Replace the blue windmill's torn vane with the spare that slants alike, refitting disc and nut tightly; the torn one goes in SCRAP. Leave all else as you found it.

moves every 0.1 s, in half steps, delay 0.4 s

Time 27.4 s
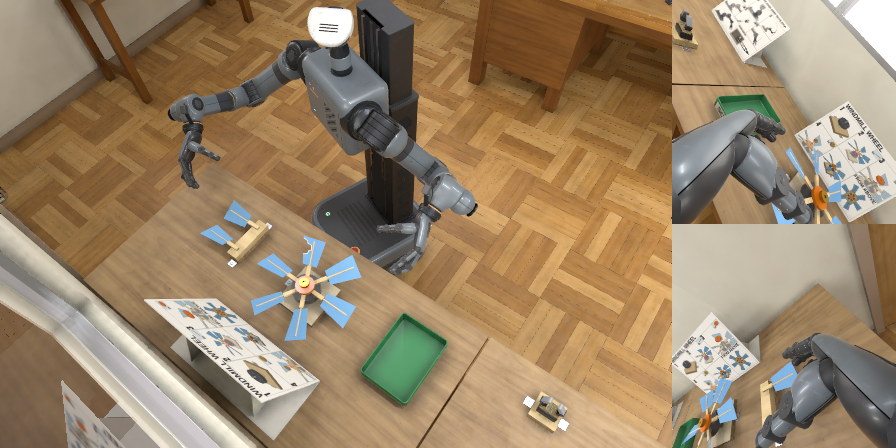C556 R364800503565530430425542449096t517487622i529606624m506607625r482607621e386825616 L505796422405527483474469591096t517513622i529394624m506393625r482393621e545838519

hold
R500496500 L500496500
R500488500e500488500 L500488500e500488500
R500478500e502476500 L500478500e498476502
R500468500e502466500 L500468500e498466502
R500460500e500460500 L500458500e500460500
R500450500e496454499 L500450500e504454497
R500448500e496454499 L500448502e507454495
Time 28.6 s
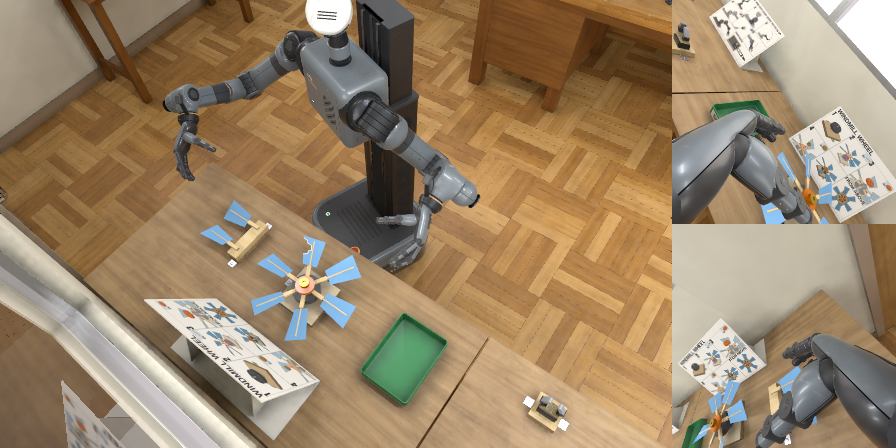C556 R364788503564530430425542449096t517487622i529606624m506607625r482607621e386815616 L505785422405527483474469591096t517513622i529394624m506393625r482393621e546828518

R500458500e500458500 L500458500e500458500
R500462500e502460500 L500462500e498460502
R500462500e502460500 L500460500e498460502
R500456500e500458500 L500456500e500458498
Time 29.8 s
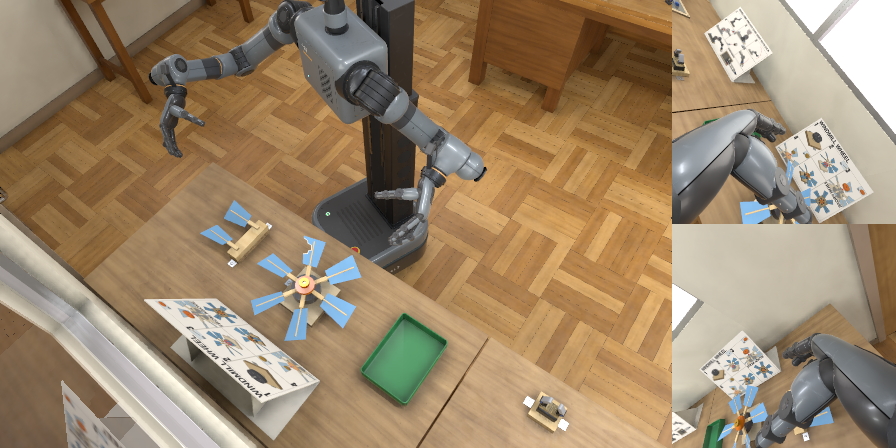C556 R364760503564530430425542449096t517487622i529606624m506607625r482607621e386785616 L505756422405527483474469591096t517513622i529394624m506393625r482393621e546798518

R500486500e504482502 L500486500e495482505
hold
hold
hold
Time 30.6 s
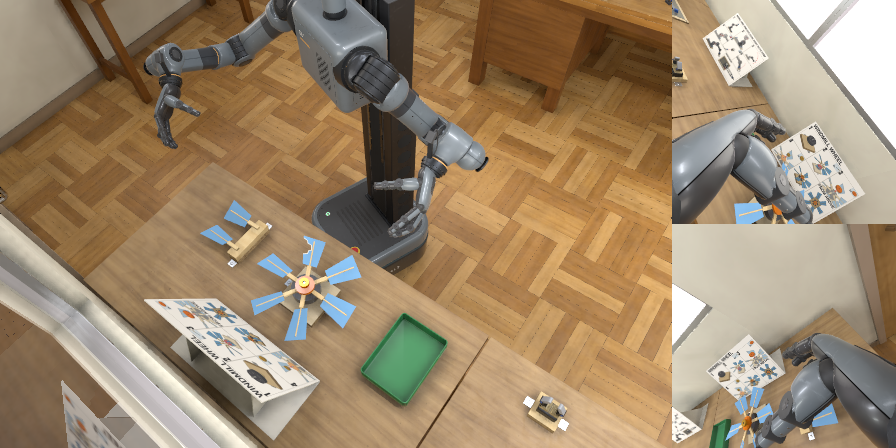C556 R364752503565530430425542449096t517487622i529606624m506607625r482607621e386776616 L505748422405527483474469591096t517513622i529394624m506393625r482393621e545789519

B500500513
B500500521
R502500498 L502500500 B500500527
B500500533
L502500500 B500500539
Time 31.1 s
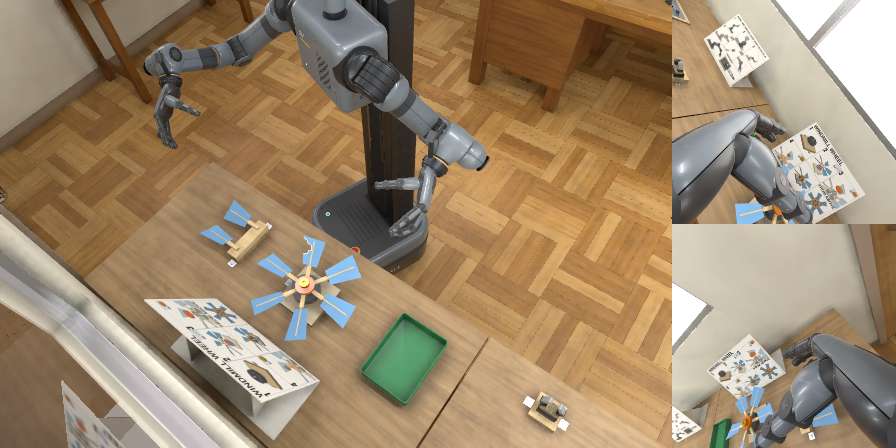C556 R365752502566530431426542448096t517487622i529606624m506607625r482607621e386776615 L507748422406527481473469591096t517513622i529394624m506393625r482393621e546789519

B500500545
R500498498 B500500551
L502500500 B500500556
R502500498 B500500561
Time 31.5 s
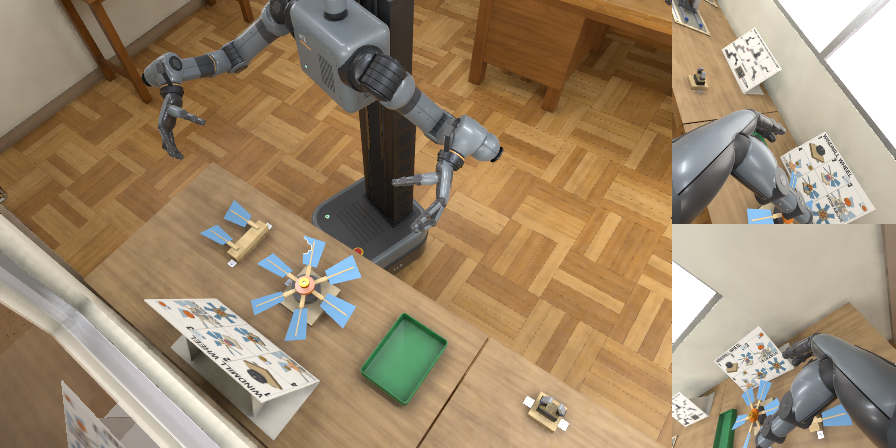C556 R372752490572530438431542441096t517487622i529606624m506607625r482607621e382776605 L521748425408527472464469588096t517513622i529394624m506393625r482393621e550789525

B500500566
B500500570
B500500573
B500500576
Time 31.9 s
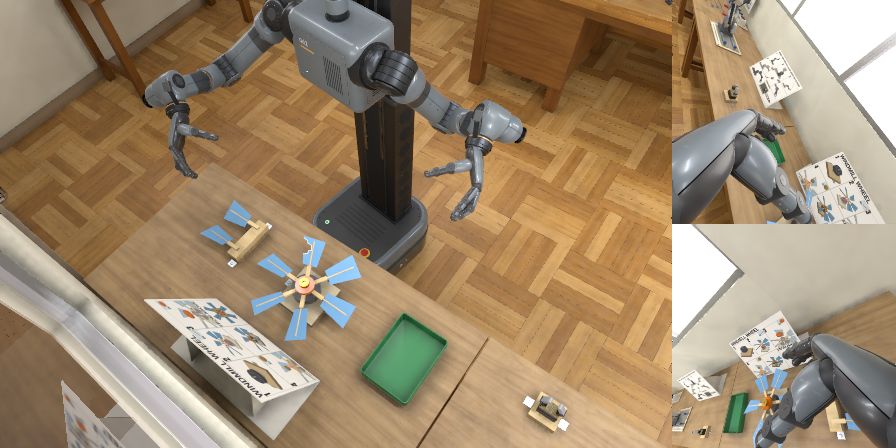C556 R387752471582530451442542430096t517487622i529606624m506607625r482607621e377776586 L545748433414527457450469581096t517513622i529394624m506393625r482393621e557789537

B500500580
L502498502 B500500582
B500500583
B500500584
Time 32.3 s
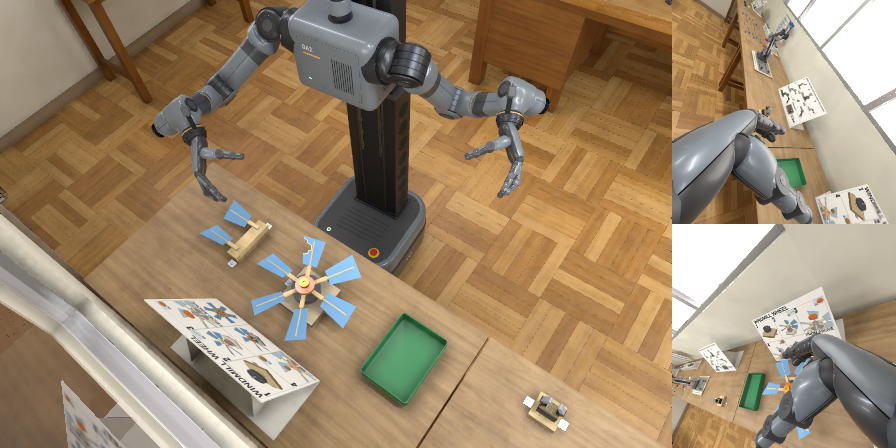C556 R408752454589530467457542420096t517487622i529606624m506607625r482607621e376776568 L570748446424527441435469570096t517513622i529394624m506393625r482393621e561789548

B500500585
L500500500 B500500584
B500500583
B500500582
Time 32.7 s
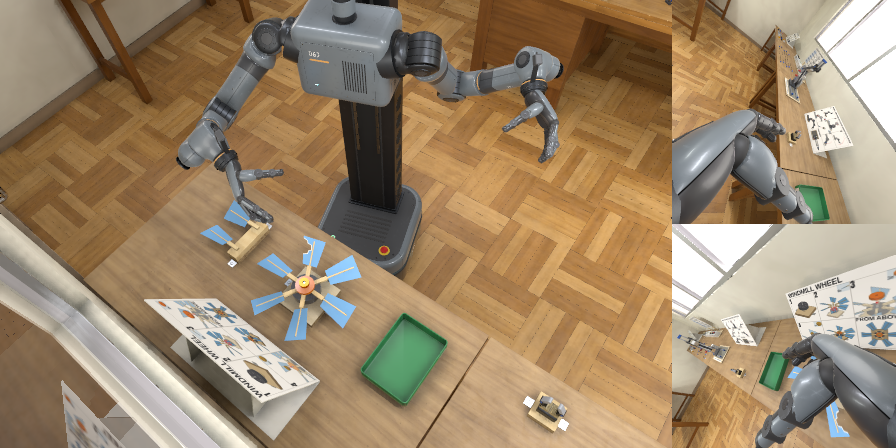C556 R443752436595530493481542411096t517487622i529606624m506607625r482607621e381776534 L601748475443527422418469549096t517513622i529394623m506393625r482393621e564789572

B500500580
B500500578
B500500575
B500500571
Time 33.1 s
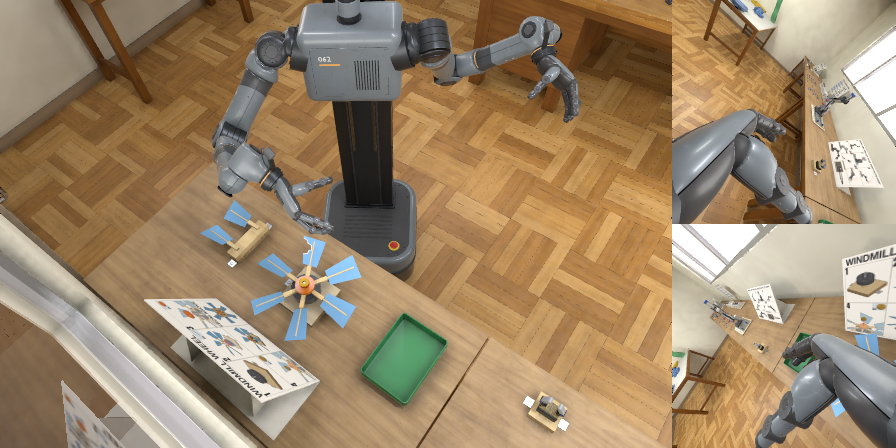C556 R474752430594530515501542409096t517487622i529606624m506607625r482607621e390776514 L619748502462527412410469530096t517513622i529394623m506393625r482393621e562789587

B500500567
B500500562
B500500557
L498500498 B500500552
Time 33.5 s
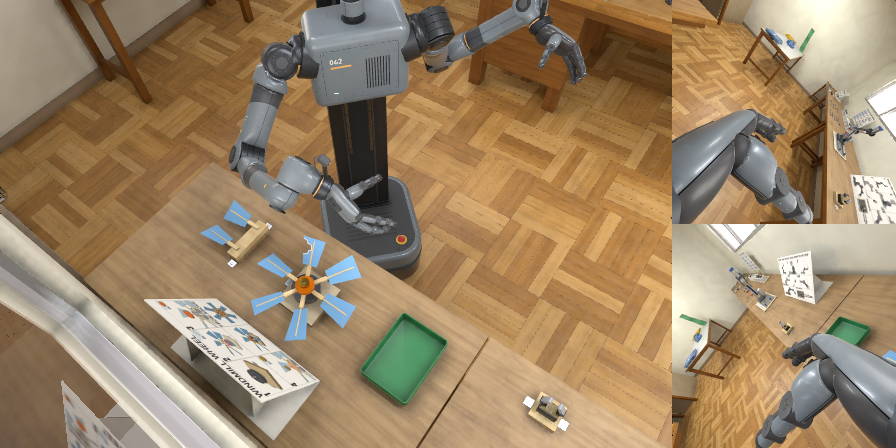C556 R510752431587530539524542412096t517487622i529606624m506607625r482607621e410776488 L632748539486527405405469505096t517513622i529394624m506393625r482393621e553789607

B500500546
R498500500 B500500540
B500500534
B500500528
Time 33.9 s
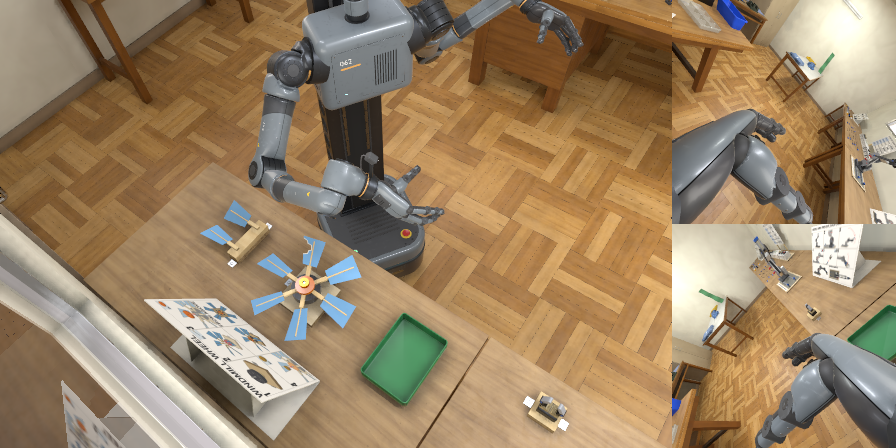C556 R534752437579530553539542418096t517487622i529606624m506607625r482607621e425776476 L635748565503527404406469488096t517513622i529394623m506393625r482393621e545789618

B500500521
R498500500 L500500498 B500500514
R496500498 L501500496 B500500507
B503500501
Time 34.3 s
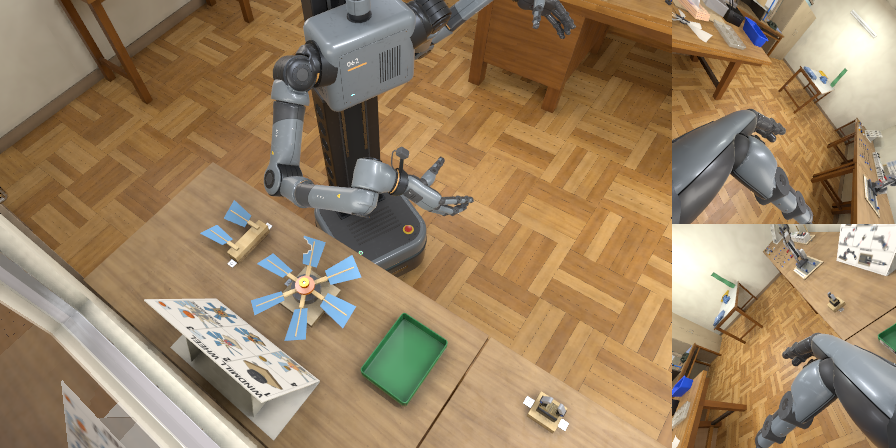C556 R548752443573530562548542423096t517487622i529606624m506607625r482607621e436776470 L634748581514527405408469478096t517513622i529394624m506393625r482393621e539789624

B513500499
B526500499
B538500500
B548500500
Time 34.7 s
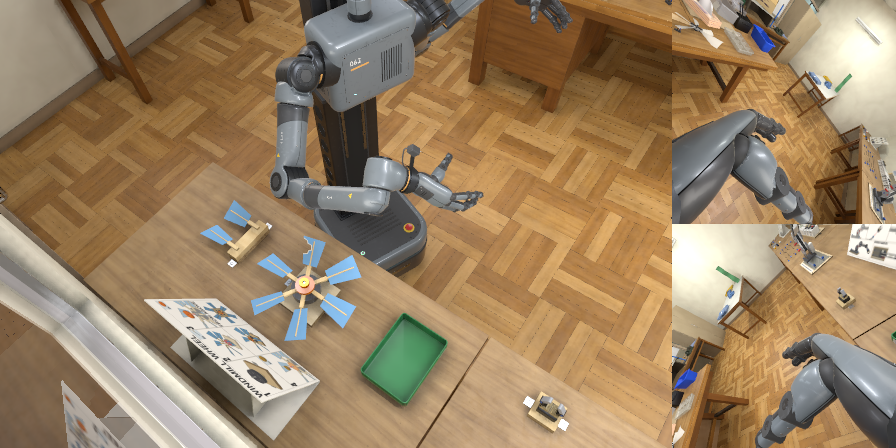C556 R551752445571530564550542424096t517487622i529606624m506607625r482607621e438776468 L634748584516527405408469475096t517513622i529394624m506393625r482393621e538789625

B556500499
B561500499
B561500500
B558500500
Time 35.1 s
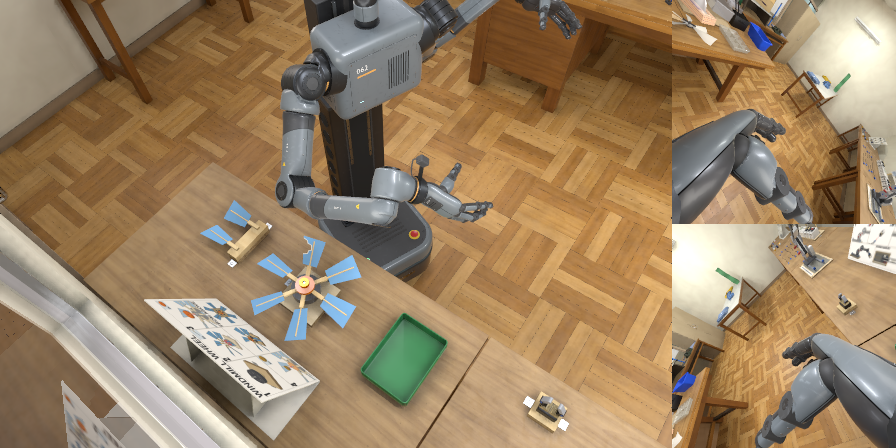C556 R559752431571530564550542424096t517487622i529606624m506607625r482607621e446776454 L642748571516527405408469475096t517513622i529394624m506393625r482393621e546789612

B552500500
B545500500
R497496506 B534500500
B521500500
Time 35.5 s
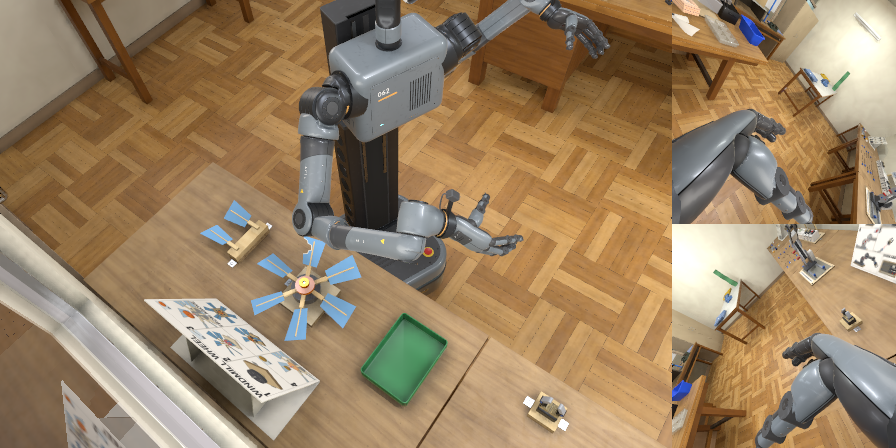C556 R572752407571530564550542424096t517487622i529606623m506607625r482607621e459776431 L655748547516528405408469475096t517513622i529394623m506393625r482393621e559789589

B508500499
B501500495
B499500486
B499500476
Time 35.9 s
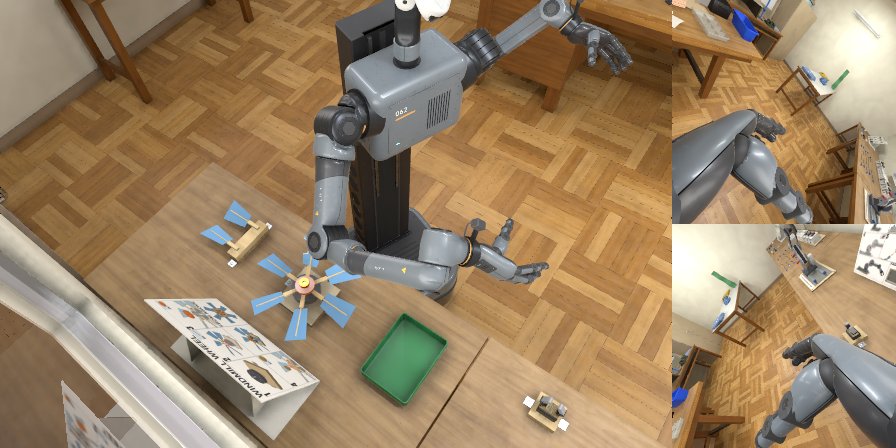C556 R580752393571530564550542424096t517487622i529606623m506607625r482607621e467776418 L663748533516528405408469475096t517513622i529394624m506393625r482393621e567789575

L501500494 B500500466
R499502494 B500500458
R496500498 B500500450
L498498500 B500500443
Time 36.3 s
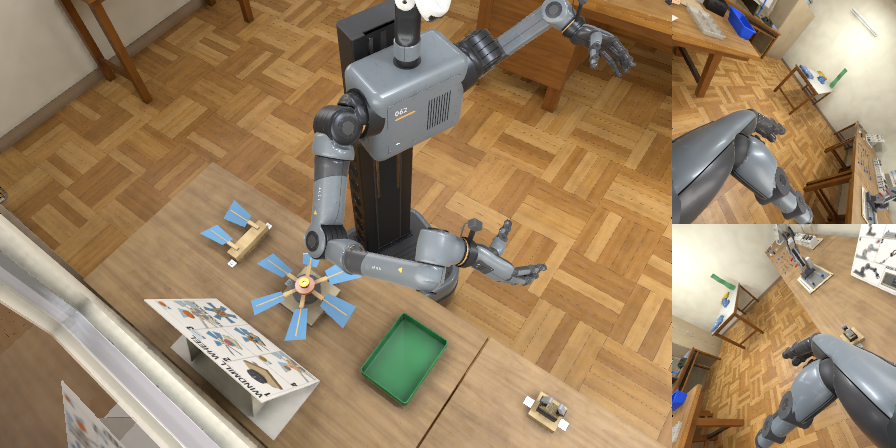C556 R576751393573530562548541423096t517487622i529606623m506607625r482607621e465776418 L663748530514527405408469478096t517513622i529394623m506393625r482393621e568789574

B500500437
B500500432
B500500427
R498500500 B500500423
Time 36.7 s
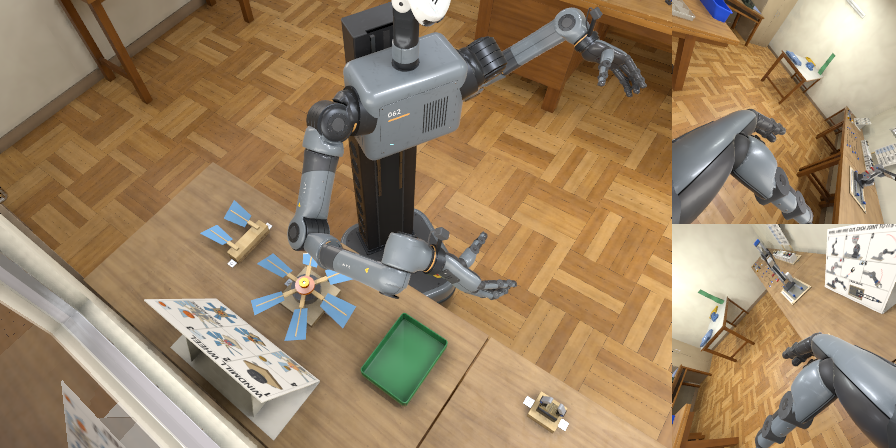C556 R555752384581530549535542416096t517487622i529606623m506607625r482607621e449776428 L663748506498527404405469493096t517513622i529394623m506393625r482393621e576789565

B500500421
B500500420
L500500500 B500500419
B500500419
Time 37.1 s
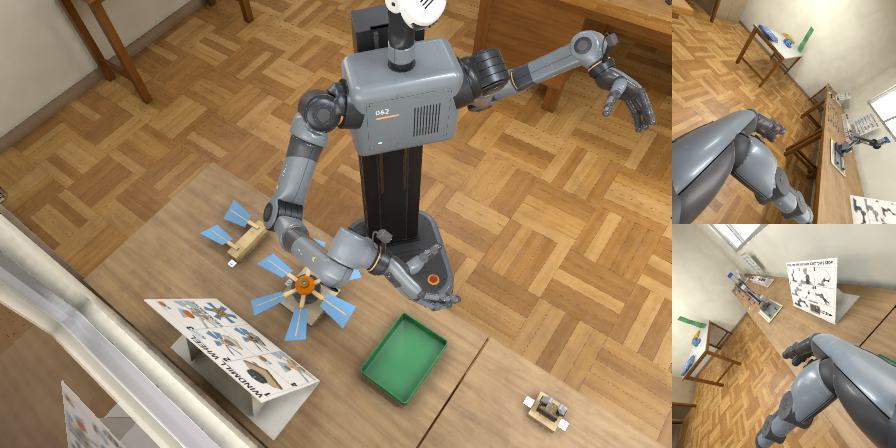C556 R525752379590530531516542411096t517487622i529606623m506607625r482607621e431776445 L657748474477527407406469514096t517513622i529394623m506393625r482393621e585789550

B500500421
B500500424
B500500429
B500500434
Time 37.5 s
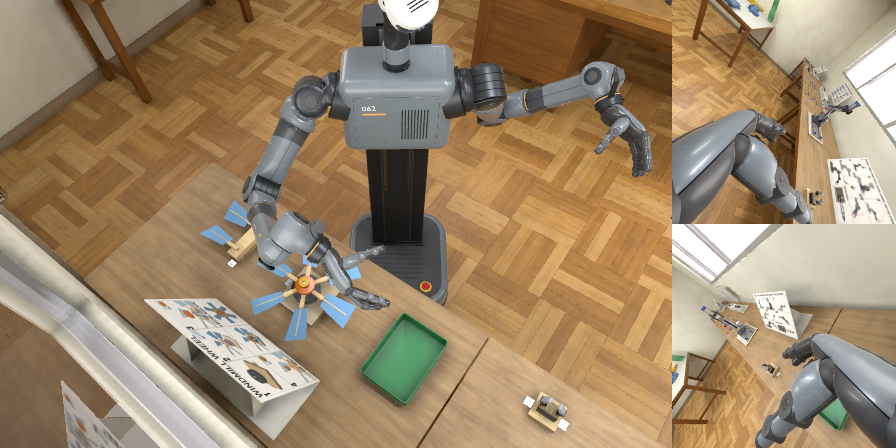C556 R491752381595530508494542409096t517487622i529606623m506607625r482607621e416776468 L642748441455527415412469536096t517513622i529394623m506393625r482393621e591789532

B500500440
R502500500 B500500446
B500500454
L502500502 B500500462
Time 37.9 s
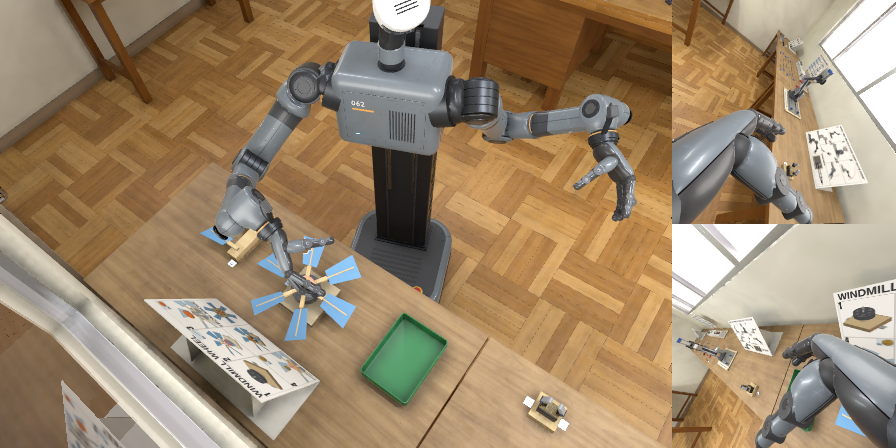C556 R461752390594530487474542413096t517487622i529606623m506607625r482607621e407776491 L622748415438527427422469555096t517513622i529394623m506393625r482393621e592789516

R502500498 B500500471
B500500480
L502500500 B500500490
R502500498
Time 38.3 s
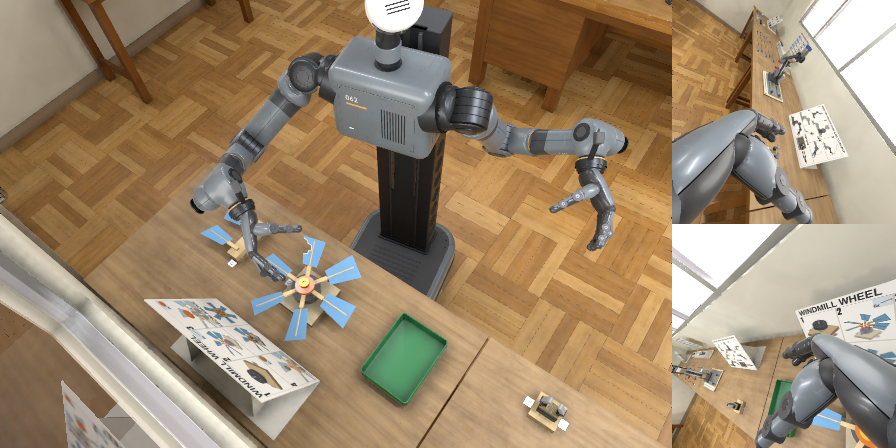C556 R443752399591530473462542418096t517487622i529606623m506607625r482607621e404776508 L606748401428527437431469565096t517513622i529394623m506393625r482393621e591789505

L502500500
hold
hold
hold
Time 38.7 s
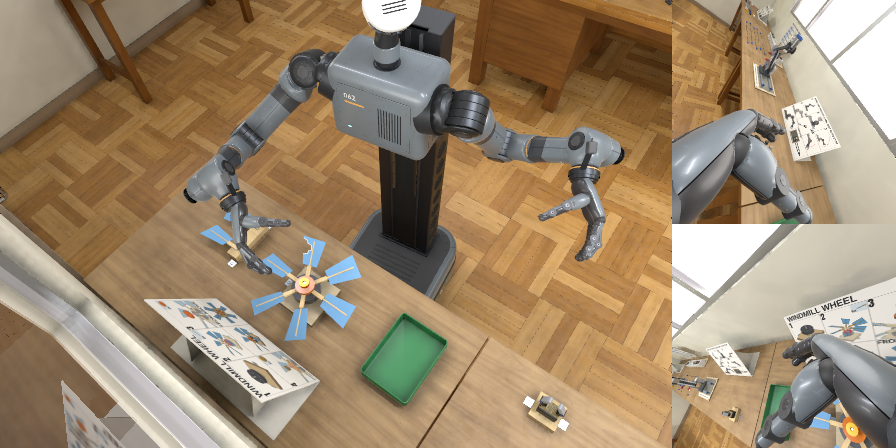C556 R439752402590530469458542419096t517487622i529606623m506607625r482607621e404776512 L601748398425527440434469568096t517513622i529394623m506393625r482393621e590789502

hold
Rr501494501
Rr503467498
Rr505439475
Rr504447454
Rr501472452
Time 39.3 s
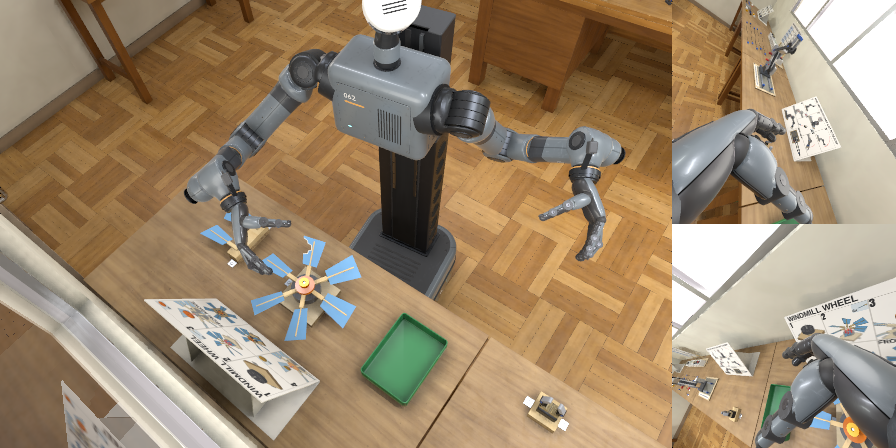C556 R439752402590530469459542419096t517487622i529606623m506607625r482607621e404776512 L601748398425527439434469568096t517513622i529394623m506393625r482393621e591789502

hold
hold
Rr500500496
hold
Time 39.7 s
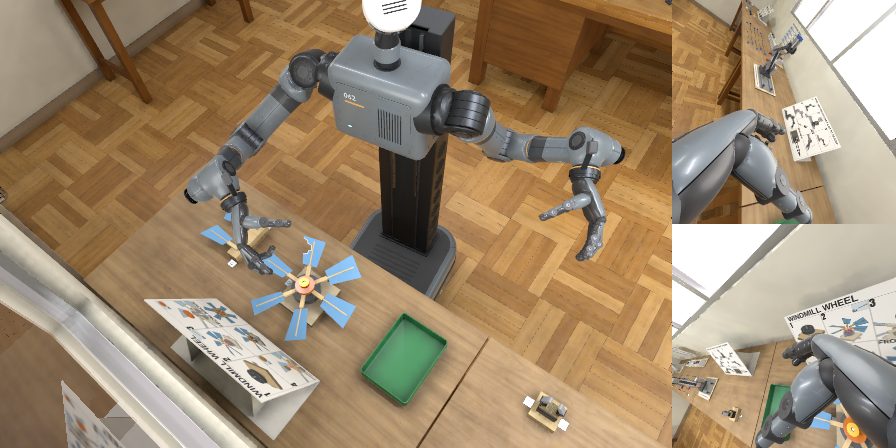C556 R439752402590530469459542419096t517487622i529606623m506607625r487542586e404776511 L601748398425527439433469568096t517513622i529394623m506393625r482393621e591789502

Lr501507501
Lr503532498
Lr505560475
Lr504555450
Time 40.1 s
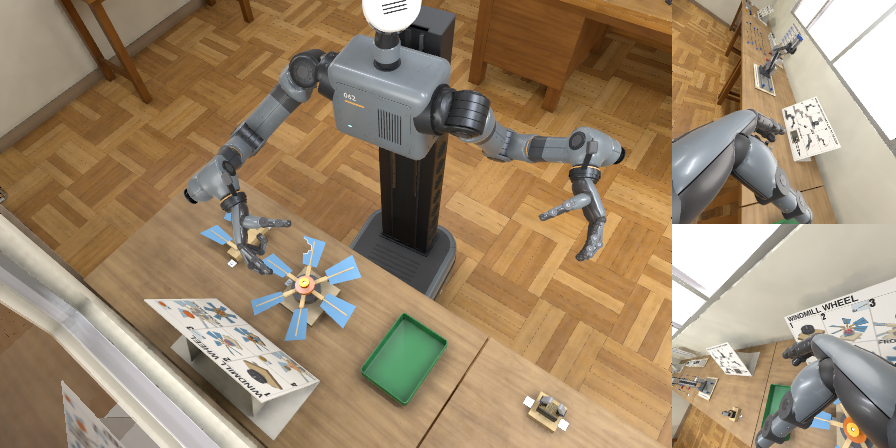C556 R439752402590530469459542419096t517487622i529606623m506607625r487540567e404776512 L601748398425527439434469568096t517513622i529394623m506393625r482393621e591789502

Lr502529455
hold
Lr500501493
Lr500500495
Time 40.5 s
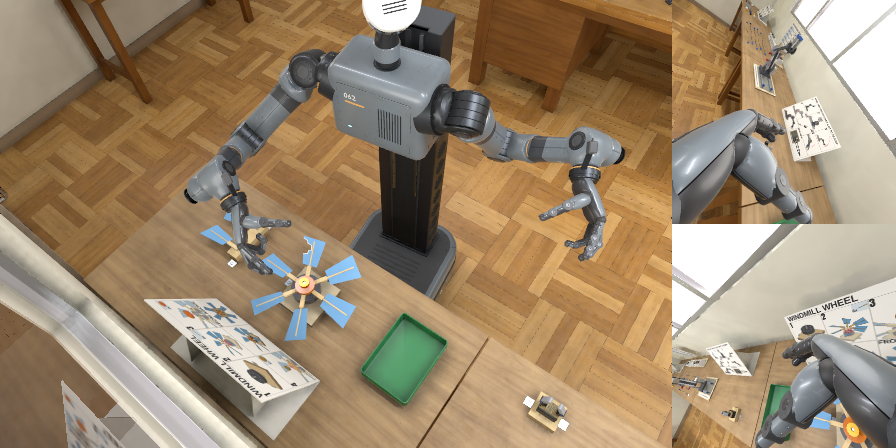C556 R439752402590530469459542419096t517487622i529606623m506607625r487540567e404776512 L601748398425527439434469568096t517513622i529394624m506393625r487454595e591789502

Lr500499496
L493496495498502504500
L481488488495504509500e504498497
L469478478494506517500e513494496
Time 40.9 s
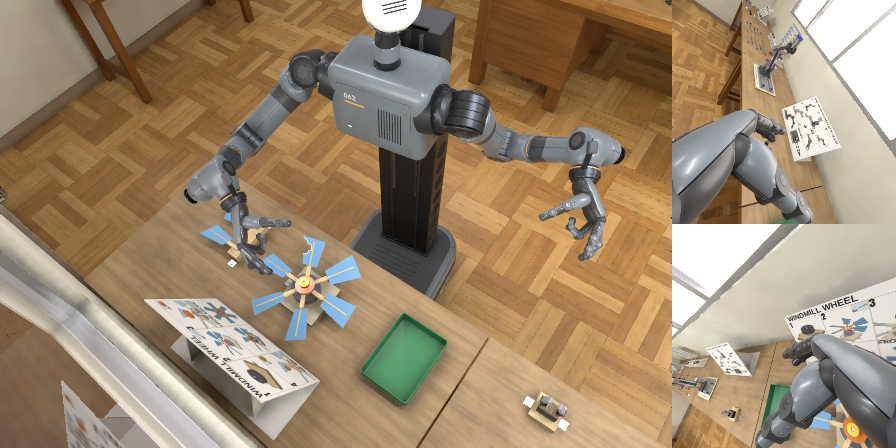C556 R439752402590530469459542419096t517487622i529606623m506607625r487540567e404776512 L601748398425527439434469568096t517513622i529394624m506393625r487461570e591789502

L453470472491508523500e515494492
L440462466490510533500e515494490
L428456465490514543500e518494486
L420452466491518551500e520492482
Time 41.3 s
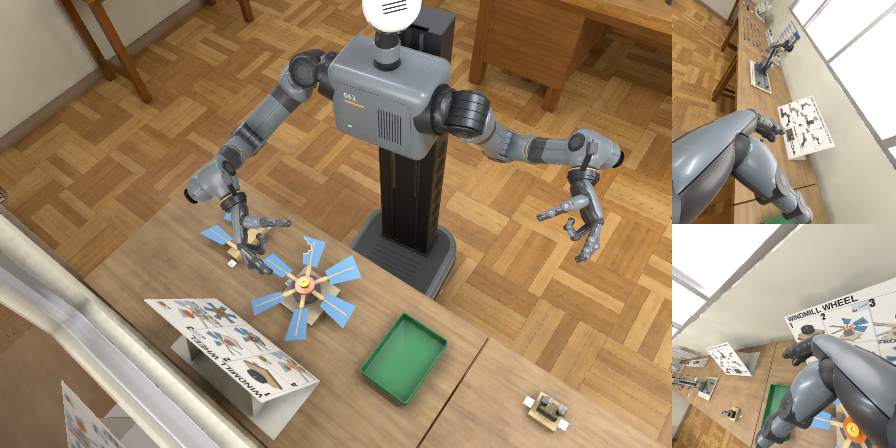C556 R439752402590530469459542419096t517487622i529606623m506607625r487540567e404776512 L597745395422520441438466571096t517513622i529394623m506393625r487460567e592789501

L414450467496520560500e522490483
L409452468505522571500e525488481
L411456470512524578500e525488479
L415464473521526585500e525486477
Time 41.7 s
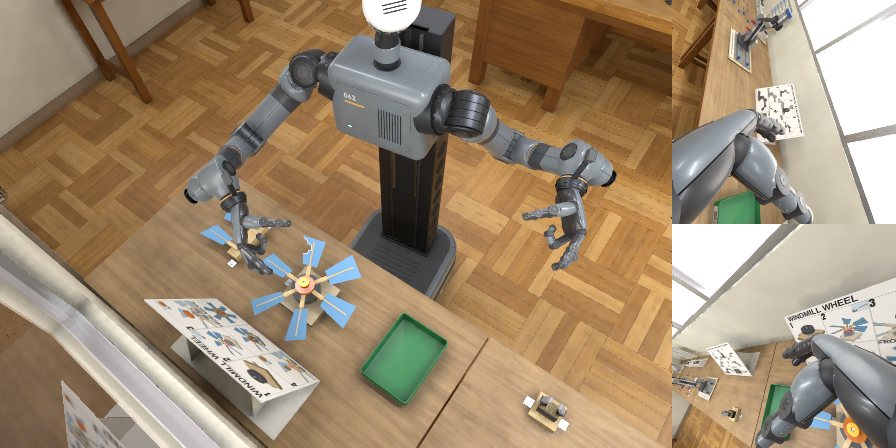C556 R439752402590530469459542419096t517487622i529606623m506607625r487540567e404776512 L581735388414490450458456579096t517513622i529394623m506393625r487459567e596787498

L419478471535526591500e525484477
L425498468548526595500e525482477
L434518461562526601500e525482475
L446540453575522606500e522484471
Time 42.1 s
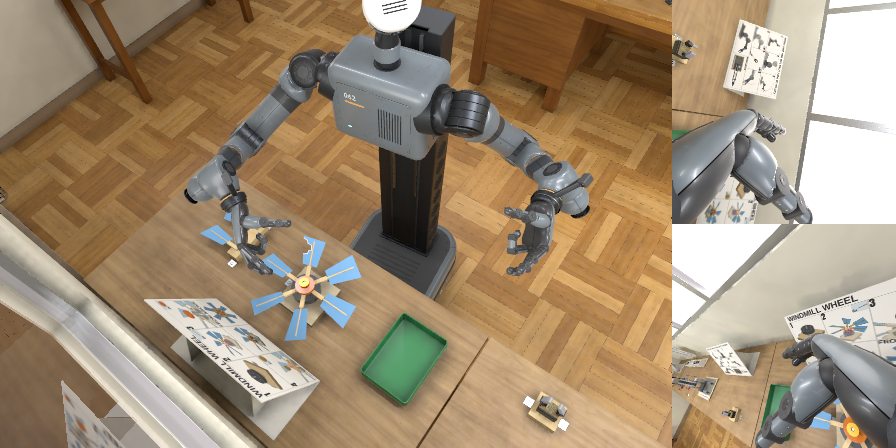C556 R439752402590530469459542419096t517487622i529606623m506607625r487540567e404776512 L562723381425446462506437578096t517513622i529394623m506393625r487459567e602784493

L457568444588518612500e516490468
L461600441600512614500
L457636446611506609500
L446668465617500598500
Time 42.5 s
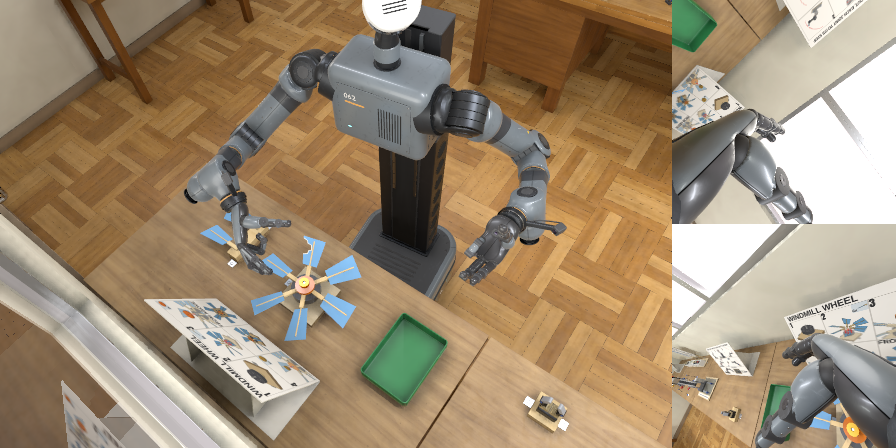C556 R439752402590530469458542419096t517487622i529606623m506607625r487540567e404776512 L550725373463424446561436547096t517513622i529394623m506393625r487459567e606782488

L436692496620494584500
L430702529620488570500
L428700561616484555500e502498472
L434676578608482542500e498500469
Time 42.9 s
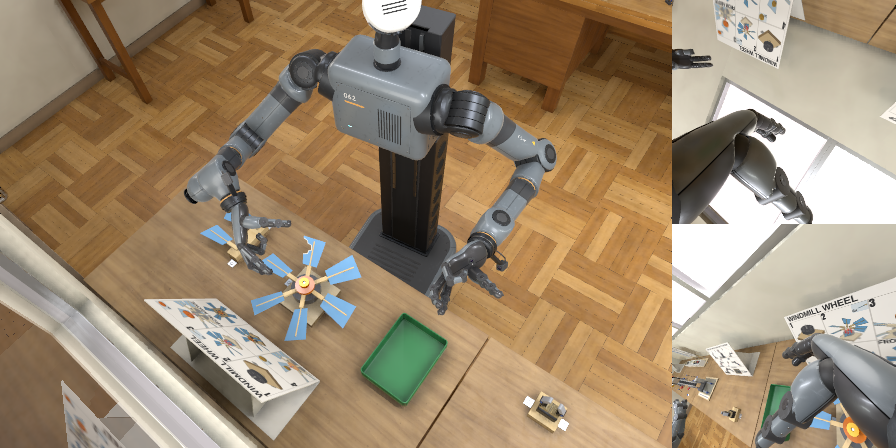C556 R439752402590530469459542419096t517487622i529606623m506607625r487540567e404776511 L540757359509485401599496509096t517513622i529394623m506393625r487459567e609780479

L440618557588482537500e480520469
L442546515558484538500e455540470
L443500487538486535500e443546471
L446484481526490532500e443540473
